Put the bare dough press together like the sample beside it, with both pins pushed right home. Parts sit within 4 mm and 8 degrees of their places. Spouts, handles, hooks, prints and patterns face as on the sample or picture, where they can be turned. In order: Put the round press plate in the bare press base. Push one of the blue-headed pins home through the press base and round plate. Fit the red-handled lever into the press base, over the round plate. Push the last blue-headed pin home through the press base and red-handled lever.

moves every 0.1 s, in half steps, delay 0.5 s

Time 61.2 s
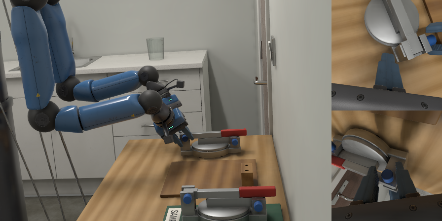C513 R507632690544571555413550505032e402593651 L506630713548582469445500416000e402593755

R491444490 L481468527
R497464492 L487476521
R500482496 L494488510
hold
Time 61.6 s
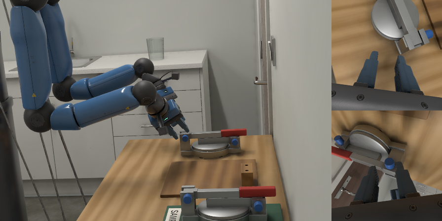C513 R503622685544571555414550505032e399593651 L502623719548582469445500416032e399593757

hold
hold
hold
hold
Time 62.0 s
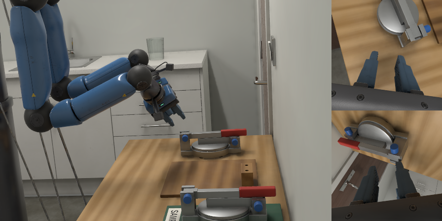C513 R501611683544571555414550505032e399593651 L498616725548582468445500416032e395593758

hold
hold
hold
hold
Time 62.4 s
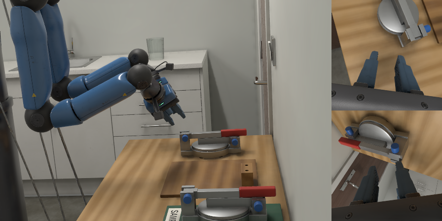C513 R501611683544571555414550505032e399593651 L498616725548582469445500416032e395593758

hold
hold
hold
hold
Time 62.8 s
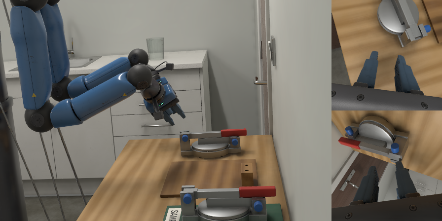C513 R501611683544571555414550505032e399593651 L498616725548582469445500416032e395593758

done
